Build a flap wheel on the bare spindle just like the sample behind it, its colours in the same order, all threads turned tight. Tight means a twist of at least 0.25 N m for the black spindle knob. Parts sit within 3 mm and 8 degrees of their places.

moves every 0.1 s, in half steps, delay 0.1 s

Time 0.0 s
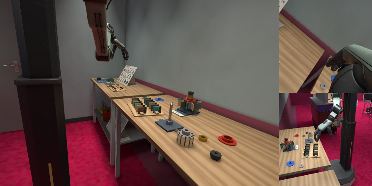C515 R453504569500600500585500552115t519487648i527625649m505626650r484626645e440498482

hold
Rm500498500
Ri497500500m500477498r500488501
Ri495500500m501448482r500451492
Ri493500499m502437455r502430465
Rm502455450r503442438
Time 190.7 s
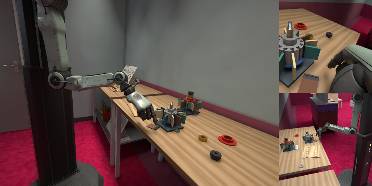C515 R516582419527594521564499423082t520487648i520625648m507552590r486548580e393538435

R503502499t500503501i499492502
R506506501t500506501i499488501
R509508501502502501500t500509501i500487501
R511510502t500510500i500489500
R511510502500502500500t500510500i500495500
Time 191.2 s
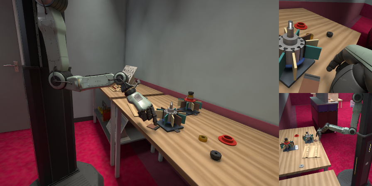C515 R518583419527594521563499423067t520496649i520611650m507552590r486548580e395538435

R509510501t500510500i500495500
R510510499t500504500i500496500
R512510500500502500500t500504500i500496500
R511510502t500504500
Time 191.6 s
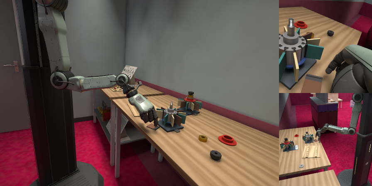C515 R520586419527594521563499422054t520505649i520604650m507552590r486548580e397538435

R511510502
R509508501i500496500
R506506501500502500500t499500500i499500500
R504504500t500501500i500501500
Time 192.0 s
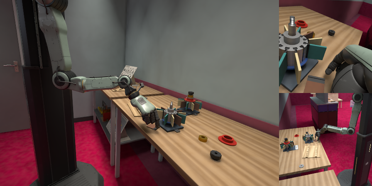C515 R523588420527594521562499421048t520509649i520601650m507552590r486548580e399538435

R506504501
R504504500
R503502499
hold
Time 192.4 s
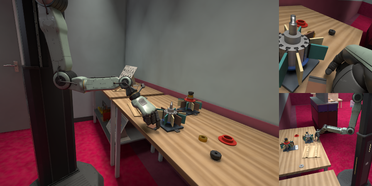C515 R524589420527594521561499421049t520510649i520603650m507552590r486548580e400538435

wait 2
Rt500499500i500501500
Rt500495501i500507501
Rt500487500i500515500
Rt500487500i500515499
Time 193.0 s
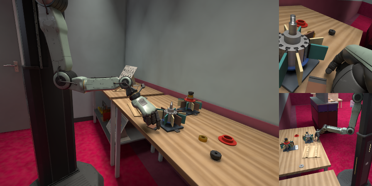C515 R524589420527594521561499421059t520503650i519611651m507552590r486548580e400538435

Rt500486499i500513498
Rt500489498
Ri500504499
hold
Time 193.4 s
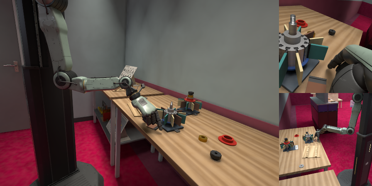C515 R524589420527594521561499421081t520488648i519624649m507552590r486548580e400538435

hold
R500500500503498495500t500507501i500497501
R498502499505496491500t500511501i500493501
R498502499508496491500t500513501i500490501
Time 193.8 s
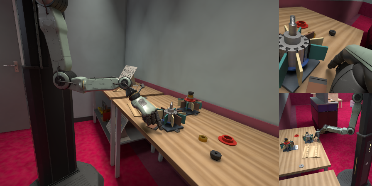C515 R524589420530593523563499422073t520494648i519621650m507552590r486548580e399538435

R498500499509494489500t500511500i500490500
R499500497510494487500t500511500i500491500
R499502497511494486500t499506500i500491500
R498502499511492486500t500505500
